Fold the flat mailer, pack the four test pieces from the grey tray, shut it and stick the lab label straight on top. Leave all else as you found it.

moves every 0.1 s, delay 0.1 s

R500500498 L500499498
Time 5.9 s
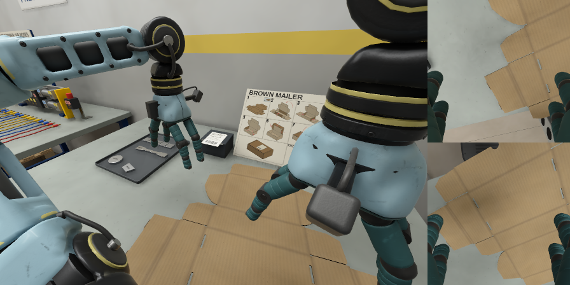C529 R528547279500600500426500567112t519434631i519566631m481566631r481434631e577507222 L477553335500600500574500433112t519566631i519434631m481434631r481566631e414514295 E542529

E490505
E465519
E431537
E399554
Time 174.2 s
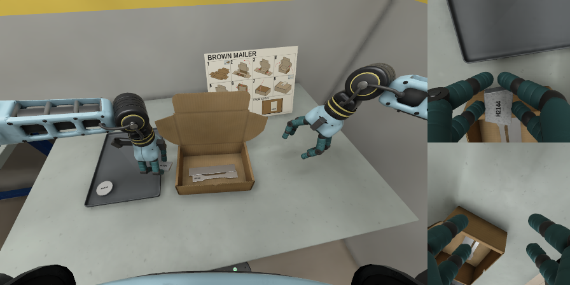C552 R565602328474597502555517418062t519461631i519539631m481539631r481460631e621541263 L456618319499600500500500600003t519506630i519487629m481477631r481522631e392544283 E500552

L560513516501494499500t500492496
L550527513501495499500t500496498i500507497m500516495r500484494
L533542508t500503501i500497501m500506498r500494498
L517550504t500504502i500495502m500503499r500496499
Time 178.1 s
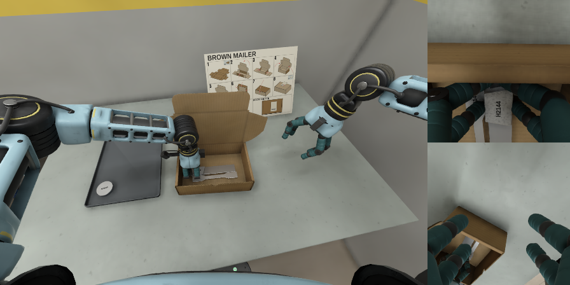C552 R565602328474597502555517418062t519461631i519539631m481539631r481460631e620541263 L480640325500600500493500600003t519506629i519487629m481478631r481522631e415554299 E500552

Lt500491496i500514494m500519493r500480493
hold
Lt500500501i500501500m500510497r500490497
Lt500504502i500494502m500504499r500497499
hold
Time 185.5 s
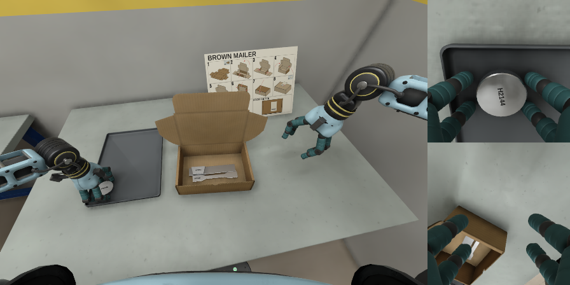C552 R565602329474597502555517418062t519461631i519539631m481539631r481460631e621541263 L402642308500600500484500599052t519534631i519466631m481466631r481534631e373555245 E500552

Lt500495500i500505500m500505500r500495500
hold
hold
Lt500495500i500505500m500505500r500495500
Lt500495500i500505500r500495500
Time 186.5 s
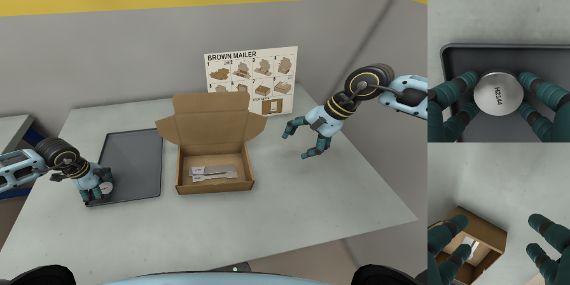C552 R565602329474597502555517418062t519461631i519539631m481539631r481460631e621541264 L402642308500600500484500599040t519528631i519472631m481471631r481529631e373555245 E500552

Lt500487496i500520494m500520494r500480494
L500502499
hold
hold
L500498499
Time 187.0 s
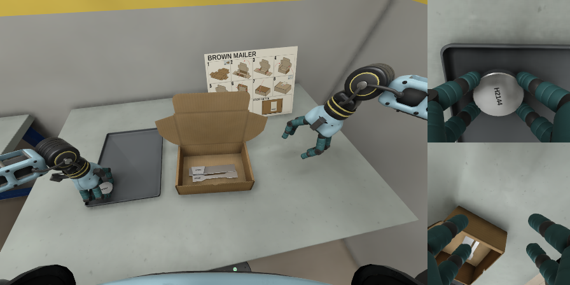C552 R565602329474597502555517418062t519461631i519539631m481539631r481460631e621541264 L402642308500600500484500599034t519525630i519475630m481473630r481526630e373555245 E500552

L500491499
L500472499
L501452499
L505438500
L513436501r500485496
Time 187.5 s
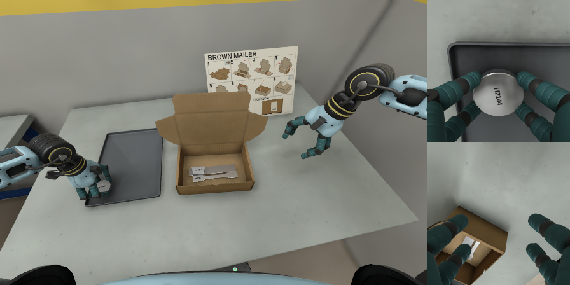C552 R565602329474597502555517418062t519461631i519539631m481539631r481460631e621541263 L402636308500600500484500599033t519525630i519475630m481473630r481525630e373554242 E500552

L530450505
L548468508500501500500
L562484511
Re499500501 L568493512500502500500e513487556
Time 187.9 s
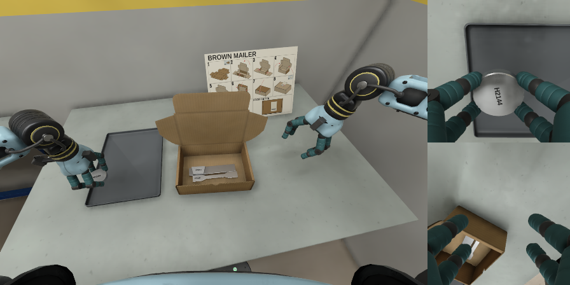C552 R565602329474597502555517418062t519461631i519539631m481539631r481460631e621541264 L409619309500600500484499599033t519525630i519476630m481473630r481524630e373553243 E500552

L570497512
L570498512500502500500i500514495m500519494
L570499512500502499500
L571500512500502499500
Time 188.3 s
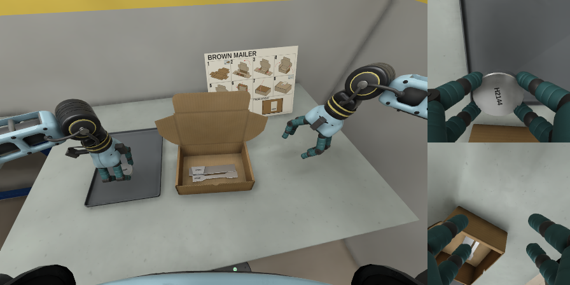C552 R565602329474597502555517418062t519461631i519539631m481539631r481460631e621540263 L430618313499600500486500599032t519525630i519477630m481473630r481524630e377549261 E500552

L571500512500502499500
L571499512500502499500
L571499512i500512496r500488496e551493552
L571499513501502499500e553496547
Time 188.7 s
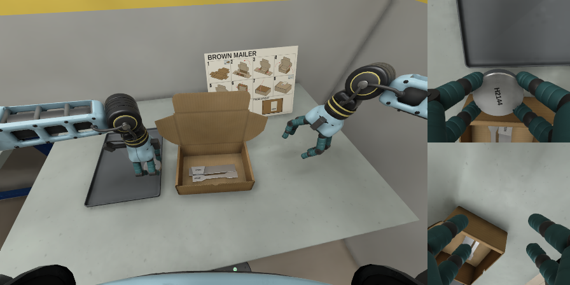C552 R565602328474597502555517418062t519461631i519539631m481539631r481460631e621540263 L452618318499600500488500599031t519525630i519478629m481473630r481523630e389546280 E500552

L571499512e558498543
L571499512501502499500e558502537
L571499512e561502532
L570501512500502499500
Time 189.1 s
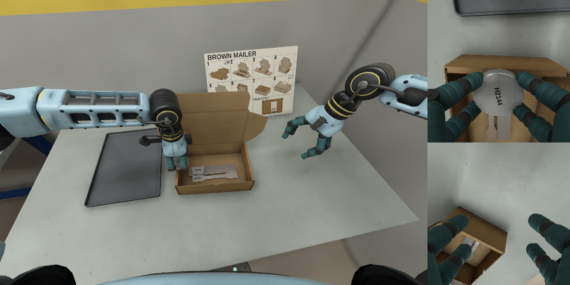C552 R565602328474597502555517418062t519461631i519539631m481539631r481460631e621540263 L474618322499600500490500600031t519525630i519478629m481473630r481523630e406545294 E500552

L563512511
L553526509
L535542506501501498500
L518551503
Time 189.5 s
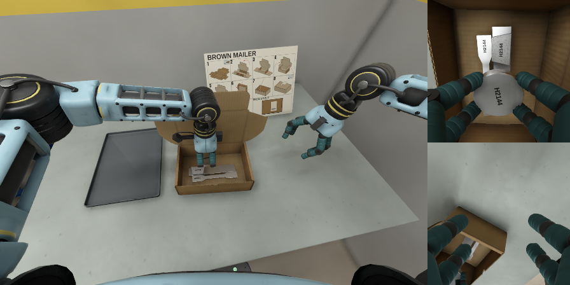C552 R565602328474597502555517418062t519461631i519539631m481539631r481460631e620540263 L495621326498600499492501600031t519525630i519478629m481473630r481523630e425548302 E500552

L506551501
L500543499
L499529499i501512497m501519494r501489497
L499515499501500500500
